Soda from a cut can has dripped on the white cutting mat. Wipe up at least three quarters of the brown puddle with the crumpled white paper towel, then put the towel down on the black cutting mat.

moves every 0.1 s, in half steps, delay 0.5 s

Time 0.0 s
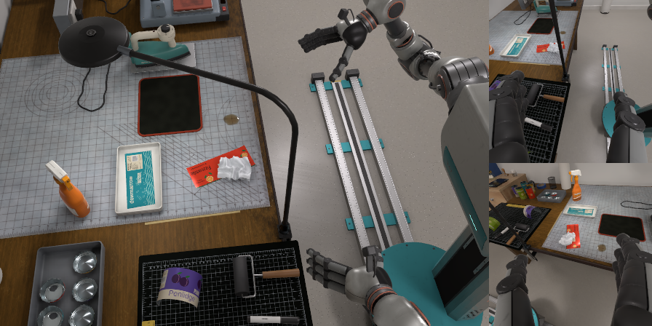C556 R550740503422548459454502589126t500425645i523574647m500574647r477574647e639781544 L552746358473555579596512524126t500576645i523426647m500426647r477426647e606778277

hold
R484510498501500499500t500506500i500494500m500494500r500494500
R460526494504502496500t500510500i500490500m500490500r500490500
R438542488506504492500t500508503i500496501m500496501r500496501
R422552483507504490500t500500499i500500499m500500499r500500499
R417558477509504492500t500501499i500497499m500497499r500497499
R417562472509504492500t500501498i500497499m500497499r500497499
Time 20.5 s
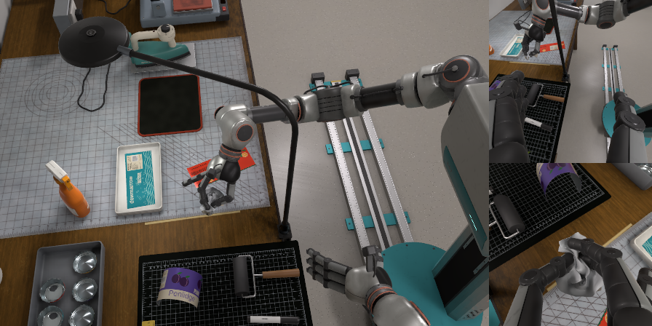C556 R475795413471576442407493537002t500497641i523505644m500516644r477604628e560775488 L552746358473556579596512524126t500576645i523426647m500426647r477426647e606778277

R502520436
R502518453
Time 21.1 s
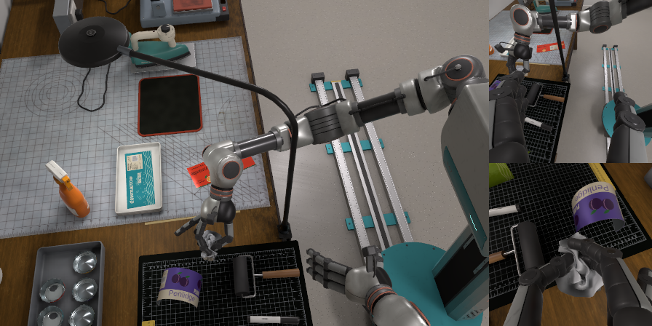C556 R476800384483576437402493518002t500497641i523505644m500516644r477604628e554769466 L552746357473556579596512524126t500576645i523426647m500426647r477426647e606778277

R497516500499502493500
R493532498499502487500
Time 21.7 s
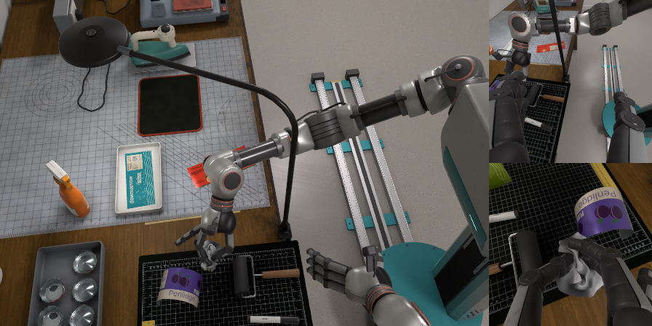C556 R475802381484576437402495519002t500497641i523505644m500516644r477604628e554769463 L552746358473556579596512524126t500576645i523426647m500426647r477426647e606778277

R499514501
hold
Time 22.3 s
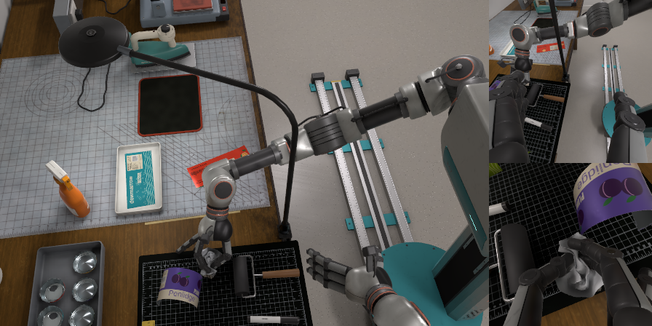C556 R474812380488577437402502520002t500497641i523505644m500516644r477604628e554767457 L552746358473556579596512524126t500576645i523426647m500426647r477426647e606778277

Rt500481503i500511502
Rt500482502i500512501m500517502
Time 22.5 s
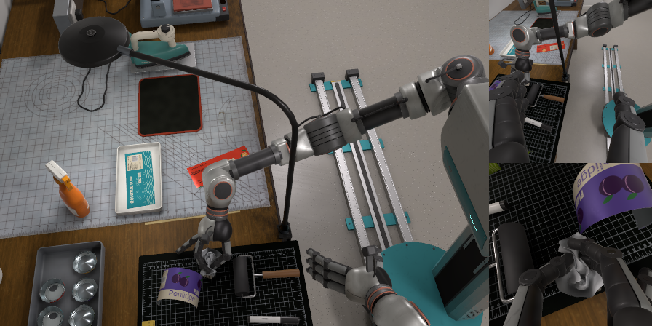C556 R474812380488577437402502521002t500497641i523505644m500516644r477604628e554767457 L552746358473556579596512524126t500576645i523426647m500426647r477426647e606778277

Ri500512501m500515500
Ri500512501m500514499
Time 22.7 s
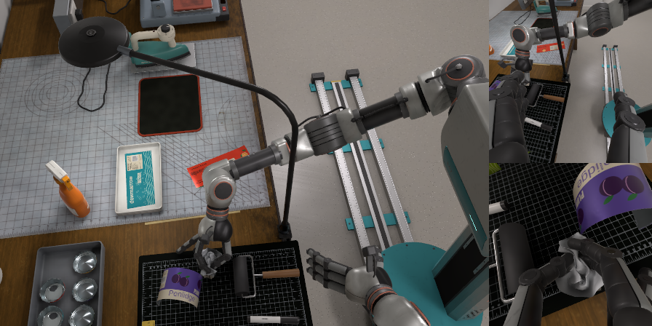C556 R474812380488577437402502521003t500496641i523506645m500517644r477604628e554767458 L552746358473556579596512524126t500576645i523426647m500426647r477426647e606778277

Ri500513501m500512499
Ri500513500
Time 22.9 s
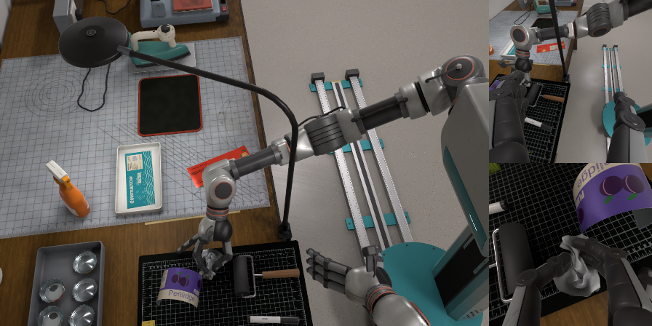C556 R474812380488577437402502521026t500485644i523514646m500528647r477604628e554767458 L552746358473556579596512524126t500576645i523426647m500426647r477426647e606778277

Ri500513500m500504500
Ri500510499
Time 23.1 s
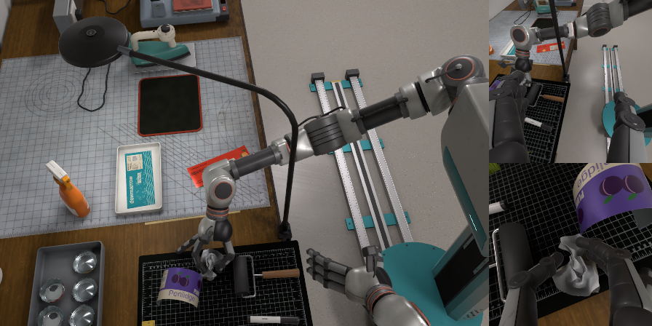C556 R474812380488577437402502521042t500477645i523520647m500536648r477604628e554767458 L552746358473556579596512524126t500576645i523426647m500426647r477426647e606778277

hold
hold
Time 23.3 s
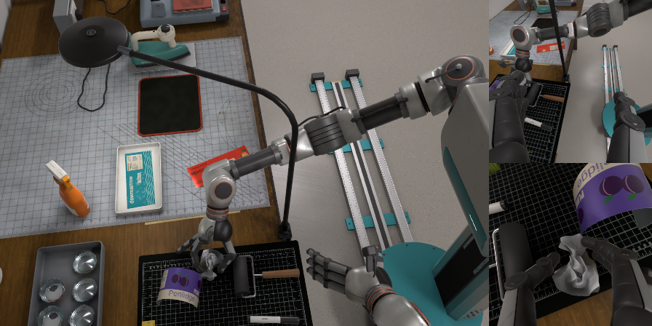C556 R474812380488577437402502521052t500474645i523527647m500544647r477604628e554767458 L552746358473556579596512524126t500576645i523426647m500426647r477426647e606778277

hold
R500478500
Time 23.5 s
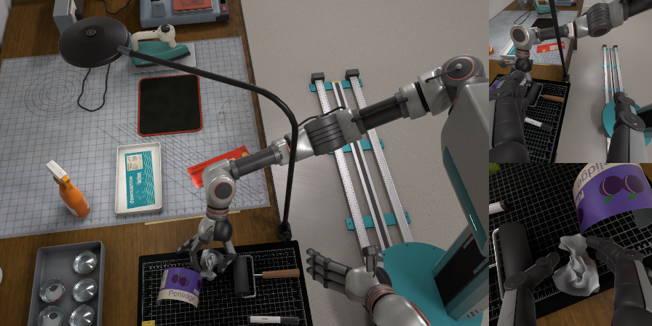C556 R474812380488577437402502521056t500474645i523535647m500547647r477604628e554767458 L552746358473556579596512524126t500576645i523426647m500426647r477426647e606778277

R500456500
R500440503e494490508
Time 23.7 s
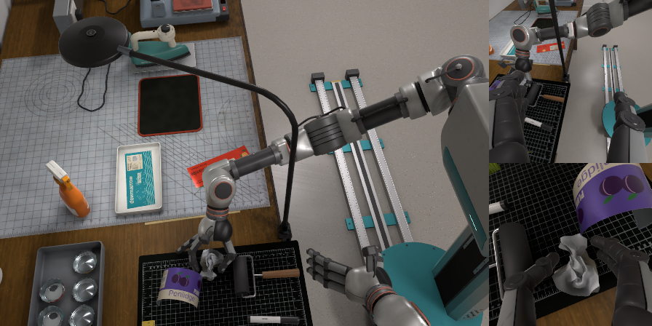C556 R474812380488577437402502521056t500474645i523540647m500548647r477604628e554767458 L552746358473556579596512524126t500576645i523426647m500426647r477426647e606778277

R500436506
R500442508
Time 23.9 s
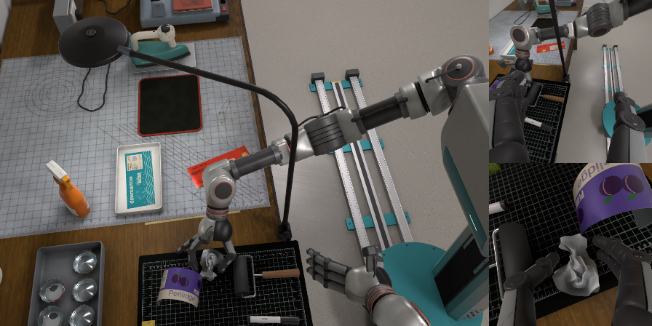C556 R474812380488577437402502521056t500474645i523541646m500548647r477604628e554767458 L552746358473556579596512524126t500576645i523426647m500426647r477426647e606778277

R498454510
R498474507
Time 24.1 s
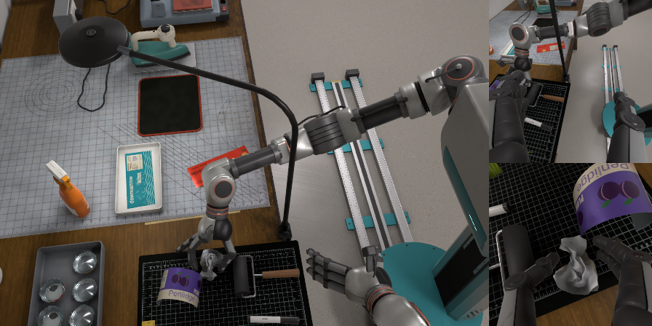C556 R474808380488577437402502521056t500474645i523541646m500548647r477604628e553766459 L552746358473555579596512524126t500576645i523426647m500426647r477426647e606778277

R500490503
hold
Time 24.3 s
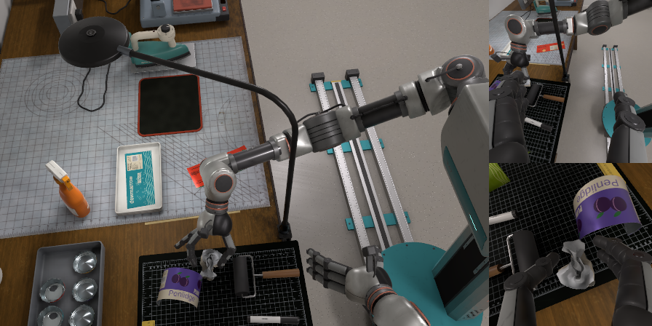C556 R474801381488577437402502521056t500474645i523541646m500548647r477604628e552765460 L552746358473555579596512524126t500576645i523426647m500426647r477426647e606778277

hold
R497474523t500482500i500502500m500495500r500475515
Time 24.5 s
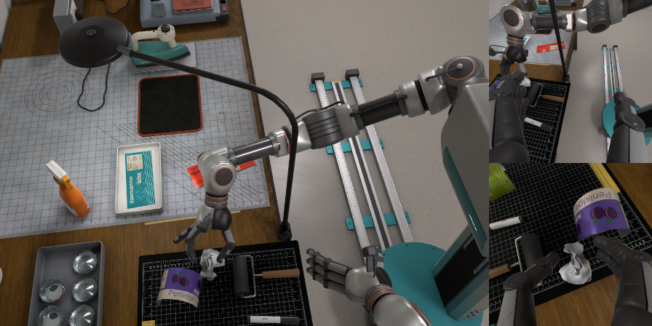C556 R474796382488577437402502521056t500474645i523541646m500548647r477604628e551764461 L552746358473555579596512524126t500576645i523426647m500426647r477426647e606778277

R495450547t500476500i500507500m500500499r500447519
R492446566t500473500i500513500m500506500r500456516
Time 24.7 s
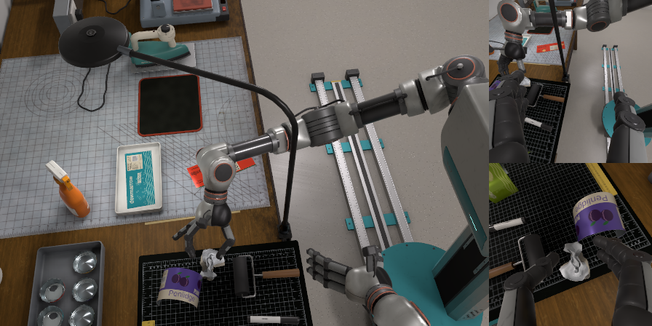C556 R474794382488577437402502521056t500474645i523541646m500548647r477604628e551763462 L552746358473555579596512524126t500576645i523426647m500426647r477426647e606778277

R490456573t500475500i500517500m500514500r500479506
R490466565t500478499i500517500m500517500r500501500
